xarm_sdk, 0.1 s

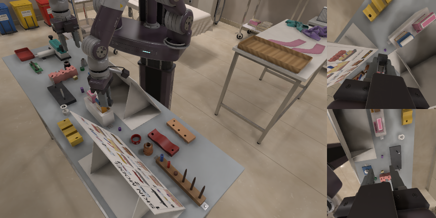R 311 -228 1175, -1 1 -100, 91 -42 -1, 46. L 476 51 1082, 1 1 -100, -97 -23 -1, 25. Base. Camera 934 456 1611, -68 -24 -69, -38 92 6
right.set_servo_cartesian([311.3, -228.1, 1174.6, -179.4, -0.6, 65.4])
right.set_gripper_position(412)
left.set_servo_cartesian([475.6, 50.7, 1082.3, -179.6, 0.3, -76.7])
left.set_gripper_position(223)
base.move(0.0, 0.0, 0.0)

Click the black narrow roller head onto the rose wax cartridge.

right.set_servo_cartesian([311.4, -228.4, 1174.5, -179.4, -0.6, 65.4])
left.set_servo_cartesian([463.7, -11.0, 1090.9, -179.7, -0.1, -91.1])
left.set_gripper_position(9)
